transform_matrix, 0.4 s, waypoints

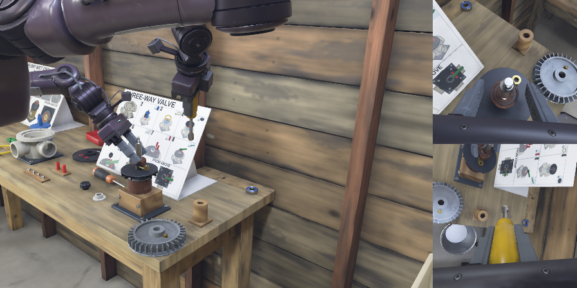R 462 -238 1144, 47 29 -84, 86 8 51, 26. L 503 -41 969, 26 -60 -76, -92 -40 0, 58. Base. Camera -319 -720 1373, 83 44 -33, 48 -88 3
right matrix: -0.211 0.859 0.466 0.462 0.954 0.078 0.288 -0.238 0.211 0.505 -0.837 1.144; gripper: 0.026
left matrix: 0.305 -0.916 0.262 0.503 -0.692 -0.402 -0.600 -0.041 0.655 0.001 -0.756 0.969; gripper: 0.058
base: 0.000 0.000 0.000

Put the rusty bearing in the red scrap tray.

right matrix: -0.211 0.859 0.466 0.461 0.954 0.079 0.288 -0.237 0.211 0.506 -0.837 1.145; gripper: 0.000
left matrix: 0.306 -0.914 0.266 0.503 -0.692 -0.406 -0.598 -0.041 0.654 -0.001 -0.756 0.963; gripper: 0.000
